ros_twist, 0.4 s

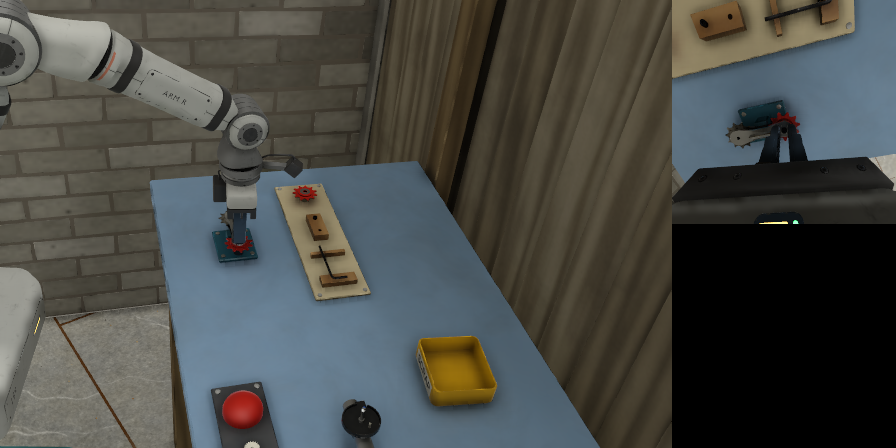R 519 177 63, 1 1 -100, 8 -100 -1, 11. Camera 529 -864 910, 12 78 -61, 99 -6 11

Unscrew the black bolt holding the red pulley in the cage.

twist: {linear: {x: 0.001, y: -0.004, z: 0.008}, angular: {x: 0.01, y: 0.02, z: -1.57}}
gripper: {position: 0.011}
